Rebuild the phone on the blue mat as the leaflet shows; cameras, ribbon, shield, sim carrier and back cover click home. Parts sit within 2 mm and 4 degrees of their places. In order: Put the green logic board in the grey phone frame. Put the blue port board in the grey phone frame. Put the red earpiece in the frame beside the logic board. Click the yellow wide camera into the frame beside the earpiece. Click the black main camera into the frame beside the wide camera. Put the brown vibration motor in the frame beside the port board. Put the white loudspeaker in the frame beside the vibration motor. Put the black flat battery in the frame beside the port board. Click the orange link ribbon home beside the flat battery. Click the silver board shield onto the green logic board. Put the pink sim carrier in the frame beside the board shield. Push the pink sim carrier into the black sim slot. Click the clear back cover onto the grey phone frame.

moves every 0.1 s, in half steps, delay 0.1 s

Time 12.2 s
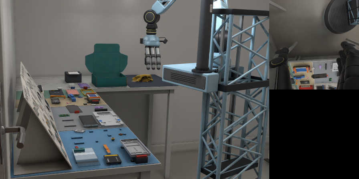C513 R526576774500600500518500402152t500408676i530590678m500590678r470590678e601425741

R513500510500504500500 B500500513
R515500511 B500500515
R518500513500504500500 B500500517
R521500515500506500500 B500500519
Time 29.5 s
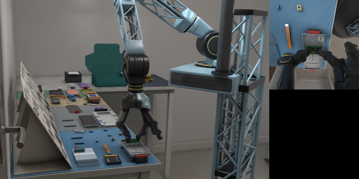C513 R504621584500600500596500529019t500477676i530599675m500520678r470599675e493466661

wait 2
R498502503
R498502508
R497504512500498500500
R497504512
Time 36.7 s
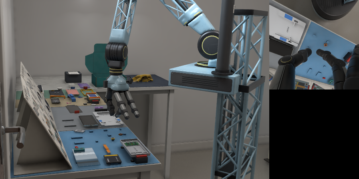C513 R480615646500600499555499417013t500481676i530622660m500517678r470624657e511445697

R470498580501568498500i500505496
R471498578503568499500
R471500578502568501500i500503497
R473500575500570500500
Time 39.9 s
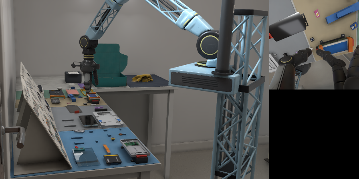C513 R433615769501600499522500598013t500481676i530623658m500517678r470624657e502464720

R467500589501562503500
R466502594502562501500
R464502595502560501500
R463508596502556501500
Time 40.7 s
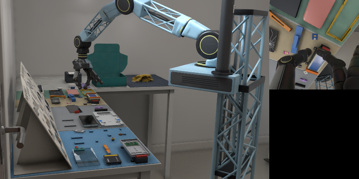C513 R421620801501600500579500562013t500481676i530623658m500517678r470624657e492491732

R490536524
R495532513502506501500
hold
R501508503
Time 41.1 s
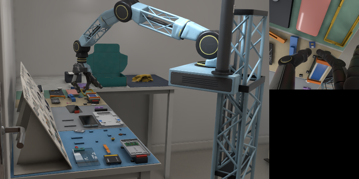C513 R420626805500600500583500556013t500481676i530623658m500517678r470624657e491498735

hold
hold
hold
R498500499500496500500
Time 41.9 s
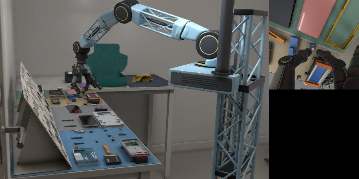C513 R418628805500600500576500564013t500481676i530623658m500517678r470624657e491499736

R497510501
R497510501
R498512499
R501514498
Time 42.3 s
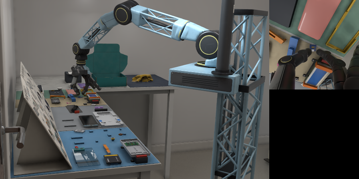C513 R418630805500600500576500565013t500481676i530623658m500517678r470624657e490501736

R501514498
R500512500
R500510500
R500510500
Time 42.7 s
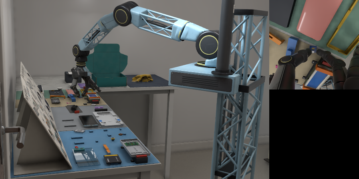C513 R418632805500600500576500565013t500481676i530623658m500517678r470624657e490503737

R500512500
R500500500
hold
hold
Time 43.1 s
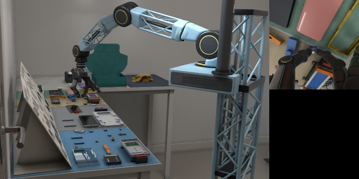C513 R418633805500600500576500565013t500481676i530623658m500517678r470624657e490503737

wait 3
Rm500499500
Rt500504500m500496500
Rt500505500m500495500
Rm500495500
Rt500505500m500499500
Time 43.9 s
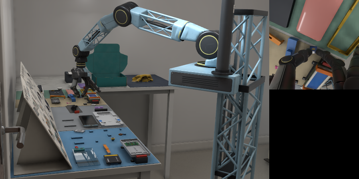C513 R418633805500600500576500565007t500484676i530623658m500514678r470624657e490503737

Rt500505500
Rt500505500
R502502501t500506500
Rt500503498i500501499m500494498
Rt500506497i500498502m500488496r500497503
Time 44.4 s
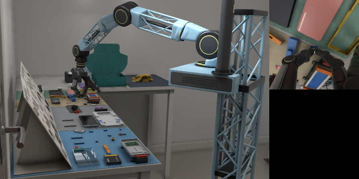C513 R418632805500600500576500565001t500489676i530623658m500513678r470624657e490503737

Rt500509495i500493506m500484493r500492507
R500498500i500491507r500491508
R500492500i500490507r500491507
R500484500i500492505r500492506
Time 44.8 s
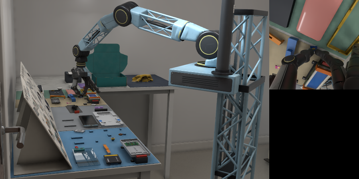C513 R418632805500600500576500565000t500488676i530612667m500511678r470614666e490503737

R500474500i500492505r500493505
R500470500i500492505r500493504
R500470500i500492505
R500478500i500492504r500496503
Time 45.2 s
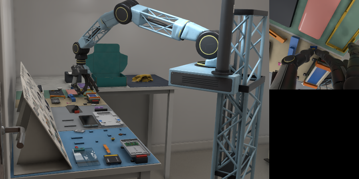C513 R418627805500600500576500565000t500488676i530604672m500511678r470606671e491499736

R500488500i500494503r500493504
Ri500495502r500495503
Ri500495502r500502499
hold
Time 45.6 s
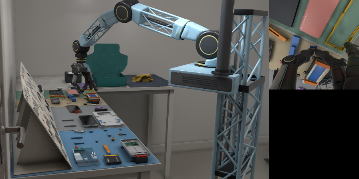C513 R418625805500600500576500565000t500488676i530597675m500511678r470598676e491498736

R501494498500498500500
R503476490500496500500
R508460479500490500500
R516452456500480500500
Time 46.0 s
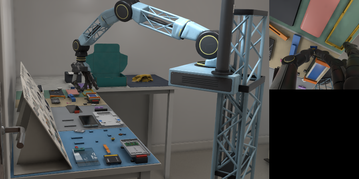C513 R419621803500600500574500567000t500488676i530595676m500511678r470606672e492494734

R525458436500470500500
R534468413501460498500
R538480399499452497500
R539492393499448497500
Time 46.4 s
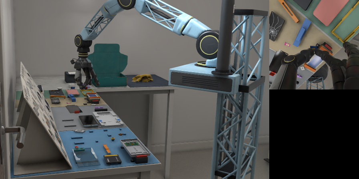C513 R425615787500600500554500584000t500488676i530595676m500511678r470606672e496477726

R539498398498446499500
R539498400498444499500
R538498402498442499500
R536500403499440497500
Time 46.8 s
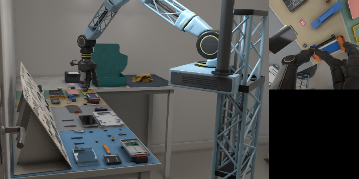C513 R433614767499600500518500598000t500488676i530595676m500511678r470606672e501464719

R535500404501440498500
R534500409501438498500
R536498410498438499500
R535500412498438499500
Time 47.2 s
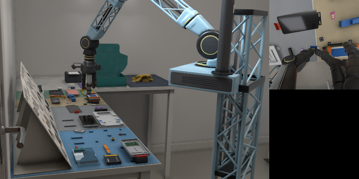C513 R440614748500600501475499597000t500488676i530595676m500511678r470606672e506456714

R534500413498436499500
R531500414498436499500
R533500415499436497500
R532500417501436498500
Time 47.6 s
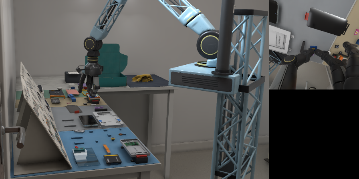C513 R446614731500600500435500576000t500488676i530595676m500511678r470606672e510450711

R530500416500434500500
R530498416498434499500
R531500419498434499500
R531500419498434499500
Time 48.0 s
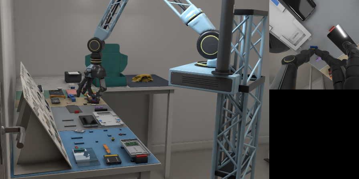C513 R454614713500600500406500534000t500488676i530595676m500511678r470606672e513446708

R531500419500432500500
R531500419500432500500
R531500419501434498500
R530500420500434500500
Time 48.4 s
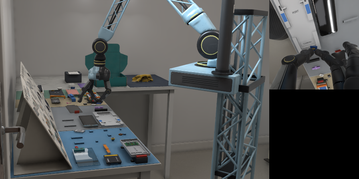C513 R460614696500600500401500487000t500488676i530595676m500511678r470606672e515443703

R530500420498434499500e506492490
R533500420498432499500e503494490
R529500422501432498500e501496487
R530500420500432500500e499496481
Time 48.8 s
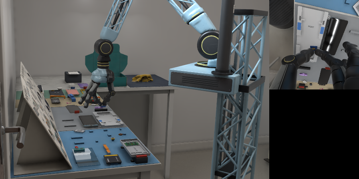C513 R466614681500600500418500443000t500488676i530595676m500511678r470606672e516442700

R530500420500434500500e498498480
R530500420498434499500e497498477
R531500419498434499500e494500478
R531500419500432500500e494500478
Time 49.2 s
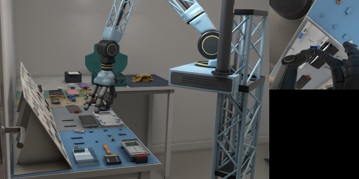C513 R471614667500600500448500415000t500488676i530595676m500511678r470606672e515441695

R531498419500432500500e492502477
R531500419500434500500e492504474
R531500419500434500500
R533500420500434500500
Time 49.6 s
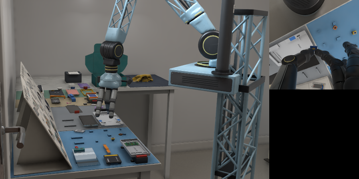C513 R478614648500600500498500400000t500488676i530595676m500511678r470606672e514442689

R534500418498434499500
R532500417498436499500
R531500414500436500500
R531498414500436500500
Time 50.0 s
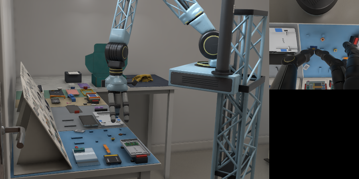C513 R484614634500600500537500407000t500488676i530595676m500511678r470606672e511443683

R534500413500436500500
R534500413498436499500
R536500410498438499500
R534500409500438500500
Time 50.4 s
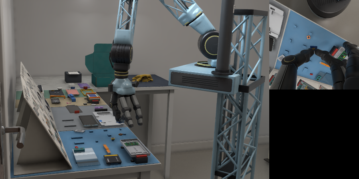C513 R491614616501600500574499433000t500488676i530595676m500511678r470606672e507447677

R535500407499438502500
R536498405499440502500
R537498404498442499500
R537500404500442500500
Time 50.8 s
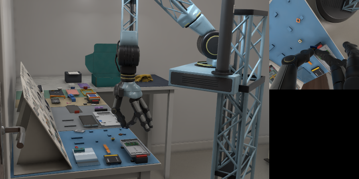C513 R498614597500600500595500469000t500488676i530595676m500511678r470606672e503452668

R538502399500444500500
R540500396499446502500e476542442
R540502396497450501500e477544440
R535510407498456499500e481544438
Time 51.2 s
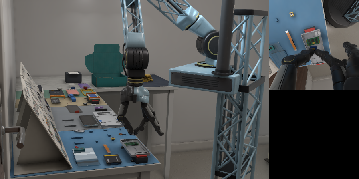C513 R505614577500600500600500507000t500488676i530595676m500511678r470606672e498460656

R533520420500464500500e483544437
R525528436499472502500
R518530453497480501500
R510530471497488501500
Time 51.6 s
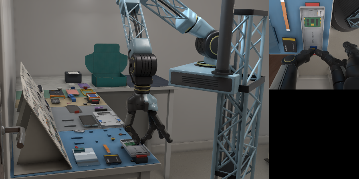C513 R511619563500600500596500528000t500488676i530595676m500511678r470606672e495469645

R506526485
R503516495
hold
hold
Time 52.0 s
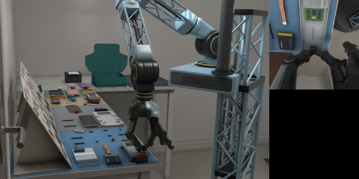C513 R512623561500600499595500530000t500488676i530595676m500511678r470606672e494471642

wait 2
R497502501
R496506500
R496508500
R497510501
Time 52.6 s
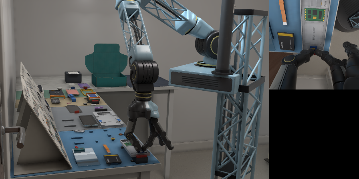C513 R511624561500600499595500530000t500488676i530595676m500511678r470606672e494472642

R499512502
R500512500
R500512500
R500498500
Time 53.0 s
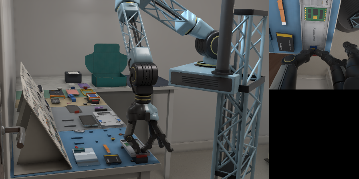C513 R511626561500600499595500530000t500488676i530595676m500511678r470606672e493473641

hold
R500498500
hold
hold
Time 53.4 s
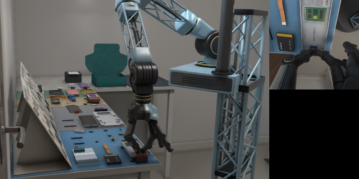C513 R511625561500600499595500530000t500488676i530595676m500511678r470606672e493473641

hold
Rm500485494
R500500500503500499500t500507497i500505498m500489495r500505496
Rt500500499i500518490m500497498
Rt500494500i500522487m500504500r500513490
R502498501t500493500i500523484m500506500
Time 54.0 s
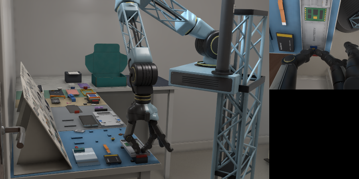C513 R511626561500600500595500530001t500487675i530606671m500511677r470606672e493473641

Rm500507501
Ri500508493m500503501
Rr500506495
Rr500506495
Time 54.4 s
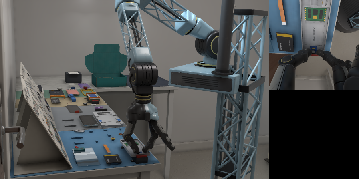C513 R511625561500600500595500530013t500481676i530624657m500517678r470614666e493473641

R500494500r500506495
R500488500
R500478500
R502472501r500505496
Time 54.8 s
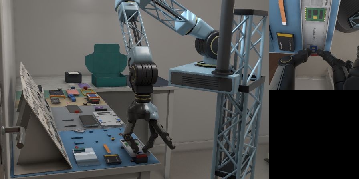C513 R511624561500600500595500530013t500481676i530624657m500517678r470615665e494472641

R500470500r500505496
R500474500r500505496
R499482502r500505496
Rr500505496
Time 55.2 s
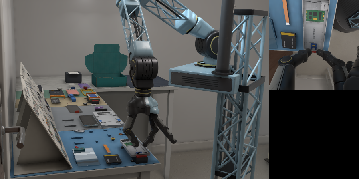C513 R511618561500600500595500530013t500481676i530624657m500517678r470620661e495469644

R500498500r500505495
hold
hold
Rt500498501m500502500r500501499
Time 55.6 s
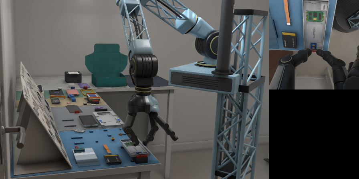C513 R511618561500600500595500530013t500481676i530624657m500517678r470624657e495469644

Rt500484506m500517505
Rt500458508m500542506
Rt500438501m500560501
Rt500442495m500556495
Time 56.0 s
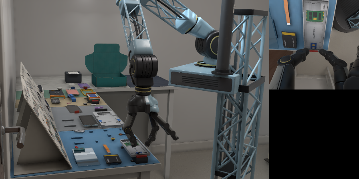C513 R511618561500600500595500530064t500457683i530624657m500545685r470625657e495469644

Rm500535493
Rt500480493
Rt500491496
Rt500496498
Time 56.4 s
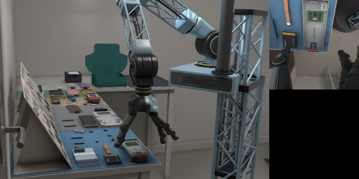C513 R511618561500600500595500530152t500410677i530624657m500590679r470625657e495469644

R499500502t500501500m500498500
R494500503t500506500m500494500
R487500506t500509500m500491500
R482502508500498500500t500510500m500490500
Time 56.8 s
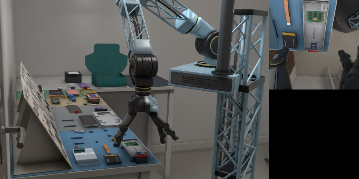C513 R510618561500600500595500530150t500412676i530624657m500585679r470625657e495469644

R478502510500496500500t500510499m500490499
R472502512500496500500t500509500m500490500
R469502514500496500500t500507500m500490500
R466504515500496500500t500506500m500490500
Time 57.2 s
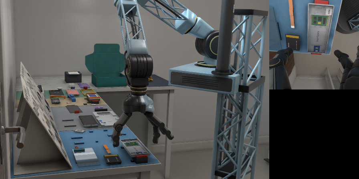C513 R504619564500600500595500532123t500425676i530624657m500571678r470625657e493470648

R466504515500494500500t500506500m500489500
R466502515500494500500t500507500m500489500
R468502516500494500500t500508500m500489500
R469502514500494500500t500508500m500489500
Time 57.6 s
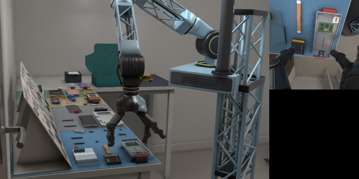C513 R498619566501600500593499536105t500431676i530624657m500559678r470625657e491472652

R469502514500494500500t500509500m500488499
R467502513500494500500t500509499m500488493e487514522
R467502513500494500500t500509499m500488488e486514524
R469502514500492500500t500509499m500490485
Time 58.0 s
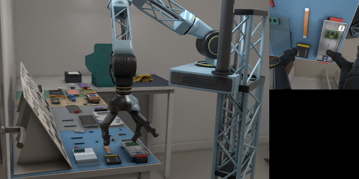C513 R492620569501600500592499540079t500440676i530624657m500543674r470625657e488474657

R468502516500492500500t500509500m500491489
R469502514500492500500t500510497m500491494
R467502513500494500500t500511492m500490498
R467502513500494500500t500511487m500490499
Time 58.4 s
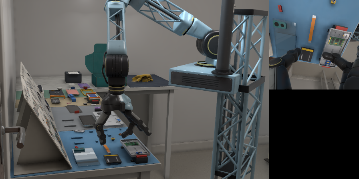C513 R485620572501600500589499545056t500451674i530624657m500531661r470625657e486476661

R469502514500492500500t500510485m500490499
R469502514500492500500t500510489m500495499
R469500514500492500500t500509494m500495500
R469500514500492500500t500507498m500496500
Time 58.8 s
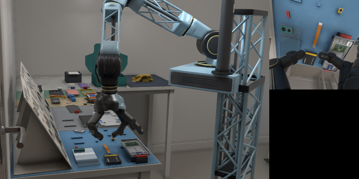C513 R479621574502600500587498549032t500466658i530624657m500521660r470625657e485478664

R469500514500492500500t500506500
R469502514502494501500t500505501m500498500
R469502514502494501500t500506501
R469500514500492500500
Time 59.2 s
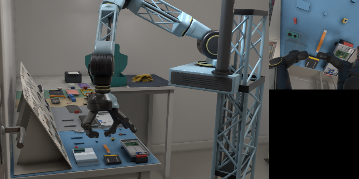C513 R472621577502600501584498554021t500473657i530624657m500518660r470625657e484480667

R467500513500492500500t500505500
R467500513500492500500t500505500e492516518
R470500512500492500500t500505500e492516518
R469502514500492500500t500501499i500499501m500497499r500499501e493514517
